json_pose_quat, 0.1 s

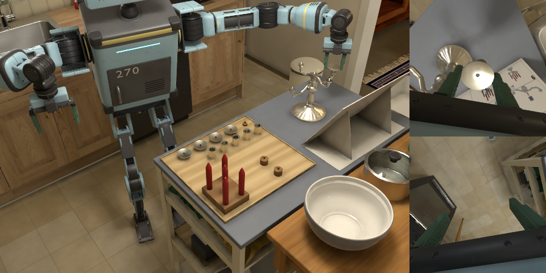R 379 -346 290, 0 0 -100, 0 100 0, 110. L 318 790 201, 0 0 -100, 57 82 0, 55. Base. Camera 1551 -259 1077, -73 26 -63, 37 93 -4
{"right": {"position": [0.379, -0.346, 0.290], "rotation": [0.000, 0.000, -1.000, -0.001], "gripper": 0.110}, "left": {"position": [0.318, 0.790, 0.201], "rotation": [0.000, 0.300, 0.954, 0.001], "gripper": 0.055}, "base": [0.000, 0.000, 0.000]}

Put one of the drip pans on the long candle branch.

{"left": {"position": [0.316, 0.794, 0.199], "gripper": 0.045}}
